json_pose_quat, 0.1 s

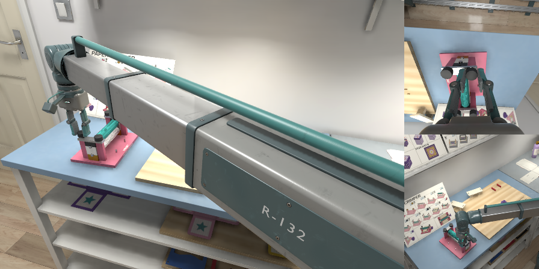R 786 -454 122, 0 0 -100, 100 8 0, 25. Base. Camera 279 109 529, 17 -84 -52, -97 -23 5
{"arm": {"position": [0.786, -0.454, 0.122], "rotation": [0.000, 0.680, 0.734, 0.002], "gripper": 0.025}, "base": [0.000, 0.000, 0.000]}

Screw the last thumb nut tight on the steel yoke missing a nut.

{"arm": {"position": [0.787, -0.455, 0.119], "rotation": [-0.004, 0.679, 0.734, 0.002], "gripper": 0.000}}
